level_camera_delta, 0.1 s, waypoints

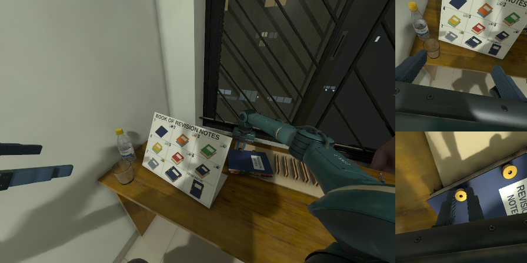R 246 499 583, 0 100 1, 92 1 -40, 19. L -304 193 190, 31 63 71, 90 5 -44, 110. Base. Camera 1306, 0 55 84, 100 0 0

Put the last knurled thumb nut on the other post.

R500504500500500500481 B500500500
